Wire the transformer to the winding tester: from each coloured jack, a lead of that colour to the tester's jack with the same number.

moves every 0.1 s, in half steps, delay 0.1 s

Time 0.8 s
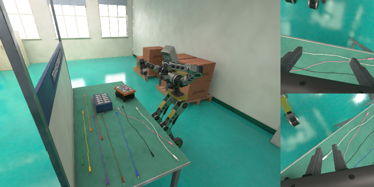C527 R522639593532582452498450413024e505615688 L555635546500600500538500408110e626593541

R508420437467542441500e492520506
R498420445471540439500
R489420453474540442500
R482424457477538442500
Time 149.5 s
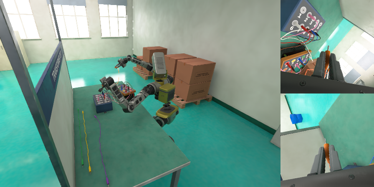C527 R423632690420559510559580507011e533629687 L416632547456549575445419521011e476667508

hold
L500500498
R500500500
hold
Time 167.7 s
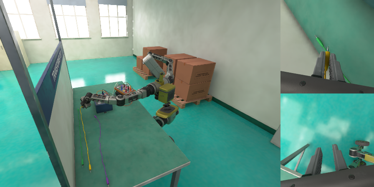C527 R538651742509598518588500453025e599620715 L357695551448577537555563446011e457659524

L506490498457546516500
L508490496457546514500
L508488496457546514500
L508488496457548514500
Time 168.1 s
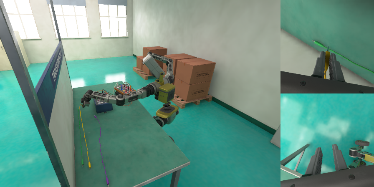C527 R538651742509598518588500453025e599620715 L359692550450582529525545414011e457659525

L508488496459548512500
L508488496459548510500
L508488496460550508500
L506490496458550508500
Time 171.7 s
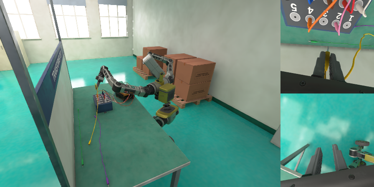C527 R538651742509598518588500453025e599620715 L387657582462584460549481415011e448637549

L502578502519456523500
L502594500513468517500
L500582500506482508500
L500558500
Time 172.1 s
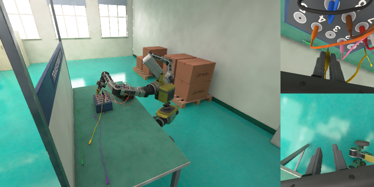C527 R538651742509598518588500453025e600620715 L388674583461582458573499431011e447644546

L500530500
hold
hold
hold
L502504498
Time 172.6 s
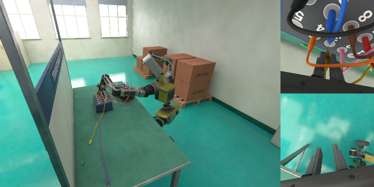C527 R538651742509598518588500453025e600620715 L388679583462582458573500432011e446647546

L504510498
L504514498
L502512500
L500510500e502494498
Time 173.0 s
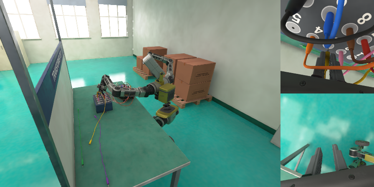C527 R538651742509598518588500453025e600620715 L388681582462582458573500432011e447648545

L498512500
L500512500502500500500
L502514502
hold
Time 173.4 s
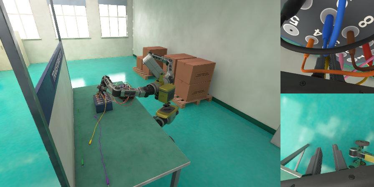C527 R538651742509598518588500453025e599620715 L388683582461582458573500432011e447647544

hold
hold
L502512502
L502520500502500496500
L502528502504500494500
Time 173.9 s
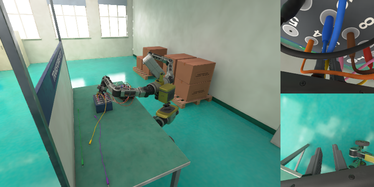C527 R538651742509598518588500453025e599620715 L388685582461582458574501432011e447648544

L504530502
L504534502502502494500
L504534502
hold
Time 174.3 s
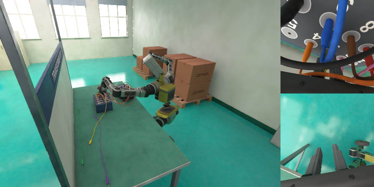C527 R539651742509598518588501453025e599620715 L388686582460582459574502432011e447648544

L504534502
hold
hold
L504516500502500494500
L502506498500500496500
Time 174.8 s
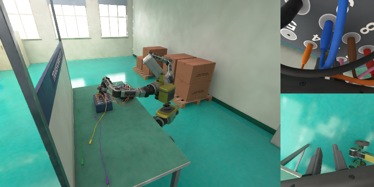C527 R538652742509598518588500453025e600620715 L388687582460582459573502432011e447649544

L502500498
L500496498498500498500
hold
hold
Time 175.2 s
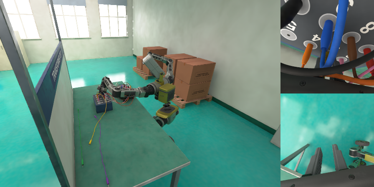C527 R538651742509598518588500453025e600620715 L388687582461582459573500432011e447649544

L500496500500500500513
L500498502
hold
L500498504
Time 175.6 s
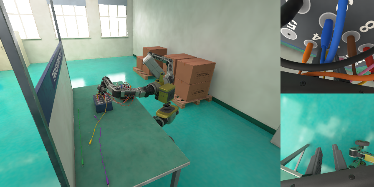C527 R538651742509598518588500453025e599620715 L388686582461583459573501432024e447649544

L508474508
L515446513
L518418503494508494500
L513402483489514485500e506460508
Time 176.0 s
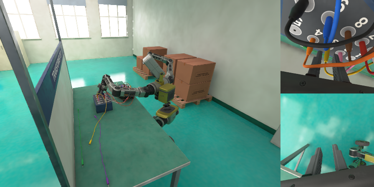C527 R538651742509598518588500453025e599620715 L390679584461582459573500431024e447647545

L497414442479524477500e515456491
L481436405474532471500e519464475
L470458384472536464500e518478471
L466468380474538463500e513486477
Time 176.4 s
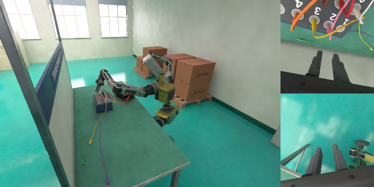C527 R538652742509598518588500453025e599620715 L389663573467582454559480422024e449639543

L468472382474538463500
L472478382474538461500
L478488383474538459500
L486498385476536459500
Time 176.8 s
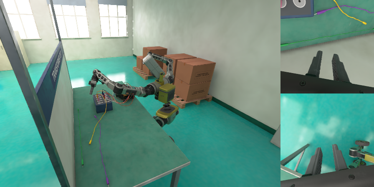C527 R538651742509598518588500453025e599620715 L382657544478581446522450416024e452637539

L494508390478536459500
L500518392478536459500
L508530394478536457500
L514538397480536455500
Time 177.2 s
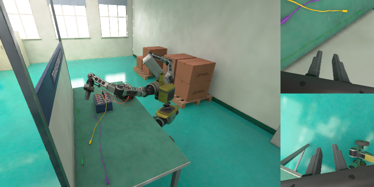C527 R538651742509598518588500453025e599620715 L382659521487577438483437425024e453639535

L521546399482534455500
L525554401484534453500
L533562404486534453500
L539566406487532451500
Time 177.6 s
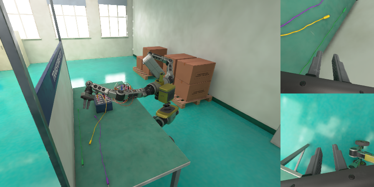C527 R538651742509598518588500453025e599620715 L386668502495573432449440439024e456647527

L541572408487530451500
L541576410489530451500
L545576410491530451500
L545574410491528449500e534540472
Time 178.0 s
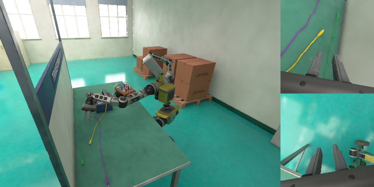C527 R538651742509598518588500453025e599620715 L395685479505566425415463462024e463660518

L543572416493526452500e525526477
L538564424494522456500
L529550441496516468500
L518532461497512478500
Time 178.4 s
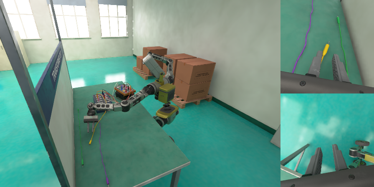C527 R538652742509598518588500453025e599620715 L404700462513559420402493479024e469667513

L509518480499506488500
hold
L500500500
hold
L500500498
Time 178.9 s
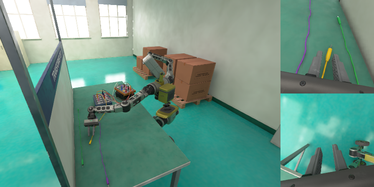C527 R538651742509598518588500453025e599620715 L406703458514557419401500483024e469667513

L497506488500506500500
L495514474500514500500
L496524466500518500500
L496528466500518500500
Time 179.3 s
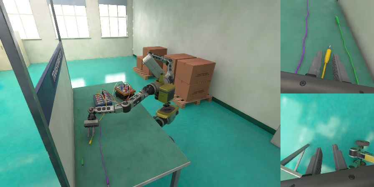C527 R538651742509598518588500453025e599620715 L405704455510557419401500488024e471668512

L497528476500512500500
L499526490
L498520500
L500514502
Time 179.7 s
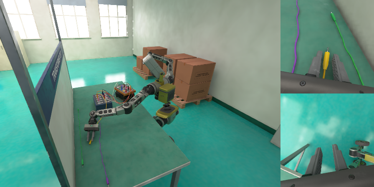C527 R538651742509598518588500453025e599620715 L405710450503557418400500496024e473670510

L500508500
L500504500
hold
hold
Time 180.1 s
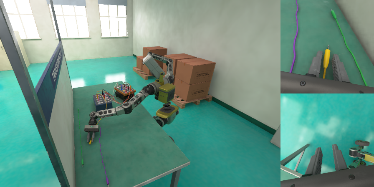C527 R538651742509598518588500453025e599620715 L405712451503557418400500496024e473670510

L500502500500500500476
hold
hold
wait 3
L497472510504500504500
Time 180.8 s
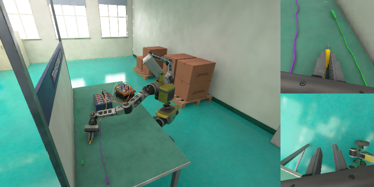C527 R538651742509598518588500453025e599620715 L405712451503557418400500496010e473670510

L495440524505502510500
L488408541509504521500e527510485
L483392553512504529500e519512491
L479384563516506535500e506506496
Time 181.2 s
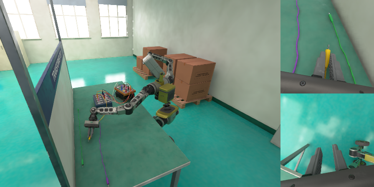C527 R538651742509598518588500453025e599620715 L403701456497561421400492498010e477671508

L474384567518506537500e496500504
L472384567518506537500
L472384567520506539500
L472384569520506539500
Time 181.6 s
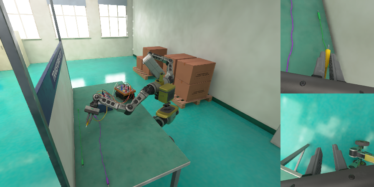C527 R538651742509598518588500453025e599620715 L398676469477567430406466499010e476671509

L472386567520506537500
L470386569522506537500
L472384569522506537500
L472384569522506537500
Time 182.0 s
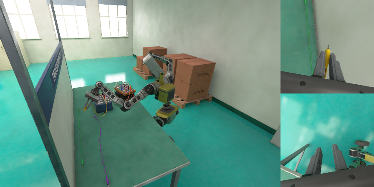C527 R538651742509598518588500453025e599620715 L393655482457568440417444497010e470664512

L472384569522506537500
L472382569522508537500
L472382569522508537500
L472382569524508539500
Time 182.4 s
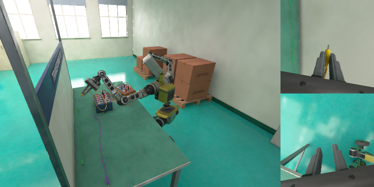C527 R538651742509598518588500453025e600620715 L387627498434561456437423488010e463653518

L472382569524508539500e484438533
L472382569524508537500e490438536
L474382569524508537500e490436540
L474384573524508535500e494438544
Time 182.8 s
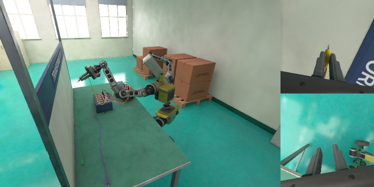C527 R538652742509598518588500453025e599620715 L381601513417546470460412476010e459640526

L478384575526510535500
L490390584530512534500
L503400594533512528500
L522420605537512520500
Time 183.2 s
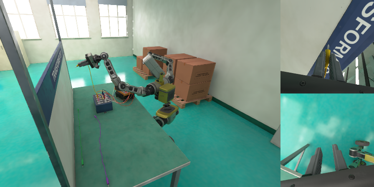C527 R538651742509598518588500453025e599620715 L377577530406528484480411460010e458627536

L542440612540512510500
L560466613538512500500e503480524
L572488612538514494500e501486518
L582508607537514488500e497494516
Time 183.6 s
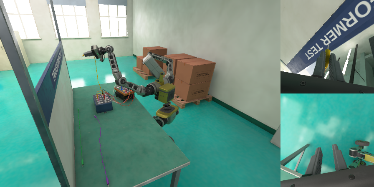C527 R538651742509598518588500453025e599620715 L385563553403522499483424438010e458620544

L589522603535512482500e495496518
L593528601533512478500e495492522
L593532599533512476500e497492526
L591532599533512476500e496490530
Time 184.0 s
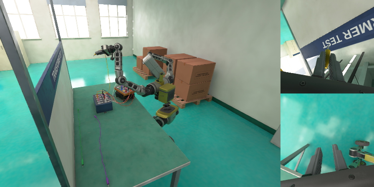C527 R538651742509598518588500453025e599620715 L403566575406531515470445422010e457619548

L591530599531510476500e505484518
L593530599531510476500e514478505
L595530599533510476500e516478505
L593530601533510476500e513480513
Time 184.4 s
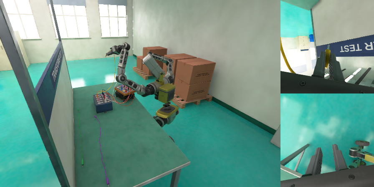C527 R538651742509598518588500453025e599620715 L423572597414540530457471415010e458616552

L593530601533510476500e516478509
L593534601531510476500e520476509
L591538597532508472500e517476513
L583554589528500465500e508482528
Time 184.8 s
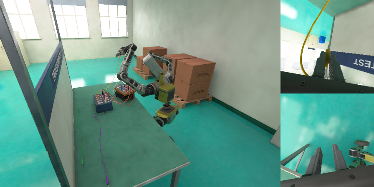C527 R538651742509598518588500453025e599620715 L443579618423545546449500414010e462611554

L574570576524490459500e506486530
L551580553516480457500e507488522
L532582530508474458500e505492518
L517582511500470462500e505492510
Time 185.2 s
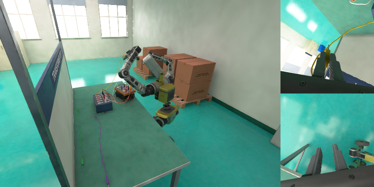C527 R538652742509598518588500453025e599620715 L458593634434556549459527413010e464607560

L508580500496466466500e506492504
L500574492492464472500e510490501
L495572486489464475500e508494502
L491572483489464477500e504496504
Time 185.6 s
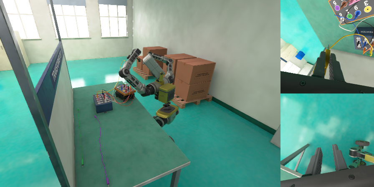C527 R538651742509598518588500453025e600620715 L460610635440573533488532406010e465605561

L491572483489462481500e506494504
L491572481487460483500e503496510
L491570481485460485500e505494514
L489570483485460487500e507492516
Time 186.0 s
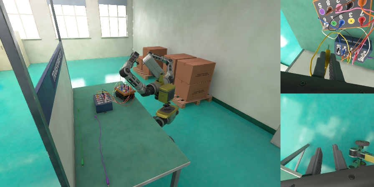C527 R538651742509598518588500453025e599620715 L458625631445583509520524405010e466604563

L491570483484460491500e505494520
L491572483484460495500e507492522
L491572483484460497500e507492526
L491574481484460499500e498500534
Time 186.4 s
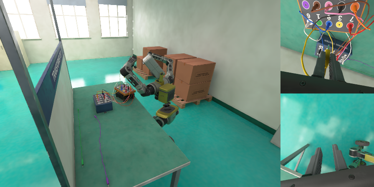C527 R538651742509598518588500453025e599620715 L456639628451586487545512412010e467603567

L491580483484462499500e488510539
L493592488486470501500e482518537
L496596492490480501500e480522533
L498564496
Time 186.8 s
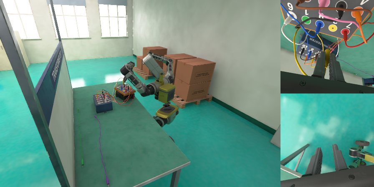C527 R538651742509598518588500453025e599620715 L454655625459584463569502428010e465604575

hold
L500500500
L500498500500500500500
hold
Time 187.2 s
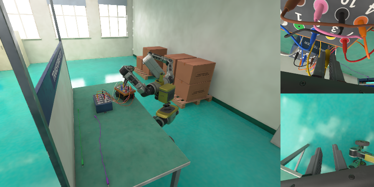C527 R538651742509598518588500453025e599620715 L454666624461582458573500432010e463607577

hold
L500520500
L500538500
L500530500
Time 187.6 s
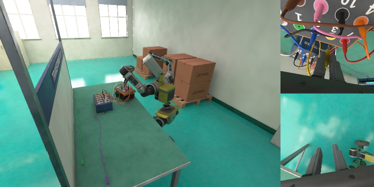C527 R538651742509598518588500453025e599620715 L454668624461582458573500432010e463607577

L500510500
hold
hold
L500506498
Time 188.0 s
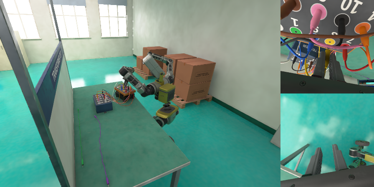C527 R538651742509598518588500453025e599620715 L454672624461582458573500432010e462608578

L502512496
L502514498
L500512500
L500512500
